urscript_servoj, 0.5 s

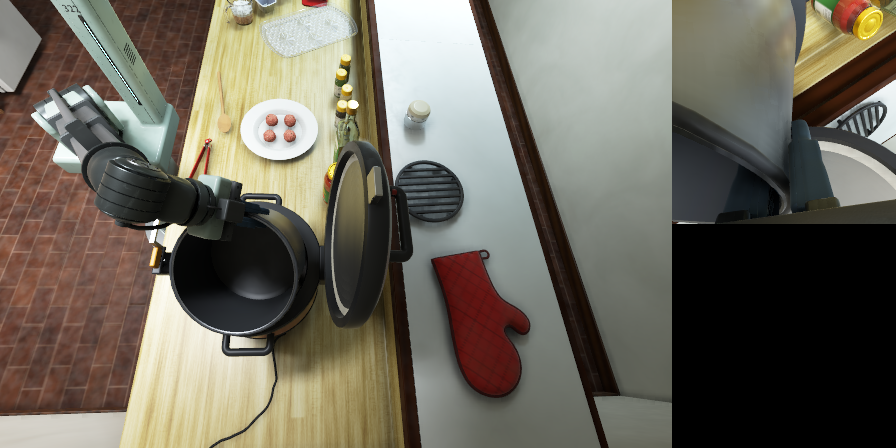R joints -46 121 190 190 33 -102 -15, 530 659 156, -21 55 -81, -91 18 36, 14. Camera 765 759 680, -39 8 -92, 2 100 8
servoj([-0.7970, 2.1139, 0.190, 0.190, 0.5811, -1.7787, -0.2571])
rq_move(218)

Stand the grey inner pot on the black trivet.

servoj([-0.8563, 2.1627, 0.188, 0.188, 0.4220, -1.7622, -0.2953])
rq_move(254)
